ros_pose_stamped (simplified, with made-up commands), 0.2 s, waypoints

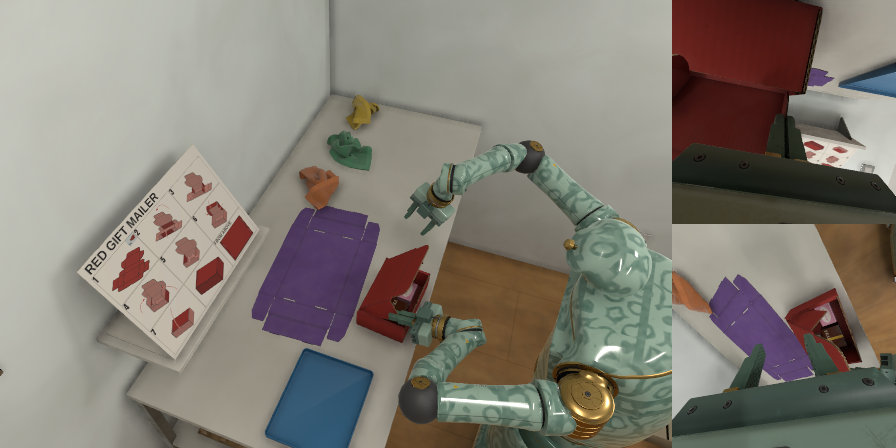R 592 -124 250, 35 2 -94, -90 28 -33, 55. L 552 100 111, 96 0 -29, 1 100 3, 2. Base. Camera 347 818 1296, 32 -59 -74, -88 -47 0
right_pose: {position: {x: 0.5922, y: -0.1240, z: 0.2503}, orientation: {x: -0.593, y: 0.786, z: -0.096, w: 0.148}}
right_gripper: {position: 0.0549}
left_pose: {position: {x: 0.5522, y: 0.0998, z: 0.1115}, orientation: {x: 0.013, y: 0.802, z: 0.009, w: 0.597}}
left_gripper: {position: 0.0022}
base: {forward: 0.0000, left: 0.0000, turn_left: 0.000}

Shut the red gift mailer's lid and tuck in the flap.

right_pose: {position: {x: 0.5962, y: -0.0826, z: 0.2532}, orientation: {x: -0.648, y: 0.743, z: -0.106, w: 0.129}}
left_pose: {position: {x: 0.5528, y: 0.1006, z: 0.1104}, orientation: {x: 0.014, y: 0.806, z: 0.009, w: 0.592}}
left_gripper: {position: 0.0002}
base: {forward: -0.0001, left: 0.0002, turn_left: 0.000}
